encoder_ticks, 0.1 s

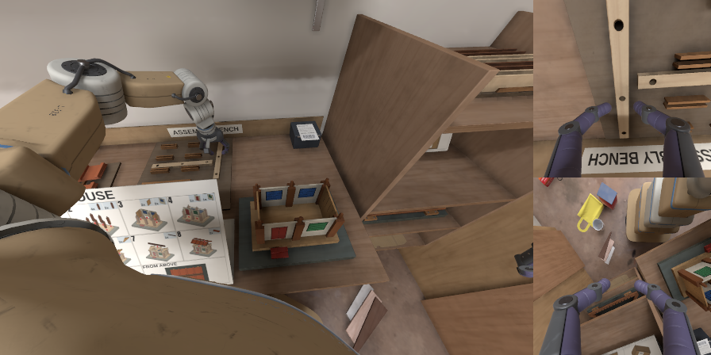R joints 145 45 -112 126 -83 41 77, 293 -295 288, -1 0 -100, 1 100 0, 34, tips 0 -25 146, 0 25 147. L joints 93 44 -112 68 -63 -3 54, 508 456 48, 23 13 -97, -49 87 0, 31, tips 0 25 146, 0 -23 146. Torso joints 538. Base. Head 25 50. Camera 89 33 553, 58 27 -77, 42 -91 0
3694,2559,777,3483,1098,2509,2920,34,0,-25,146,0,25,147,3111,2552,776,2819,1329,2014,2667,31,0,25,146,0,-23,146,538,0,0,2048,2332,2617

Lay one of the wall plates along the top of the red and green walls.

3694,2559,777,3483,1098,2509,2920,34,0,-26,146,0,25,147,3083,2545,776,2803,1355,2008,2661,32,0,24,146,0,-24,146,538,0,0,2048,2330,2617
